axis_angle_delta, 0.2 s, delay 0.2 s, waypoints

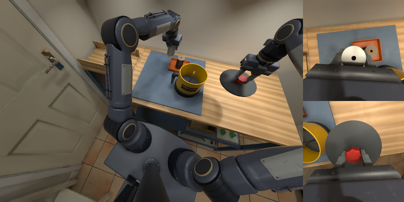R 536 -209 229, 0 0 -100, 10 -99 0, 43. L 683 216 182, 48 0 -88, -1 -100 -1, 55. Base. Camera 30 30 633, 41 22 -89, 47 -88 0

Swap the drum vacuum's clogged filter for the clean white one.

right position: 0.0 0.0 0.0; rotation: 0.73 -0.65 0.21 0.1; gripper: 3.0
left position: -5.1 -7.3 5.0; rotation: -0.22 0.44 -0.87 0.4; gripper: 5.0
base: 0.0 0.0 0.0
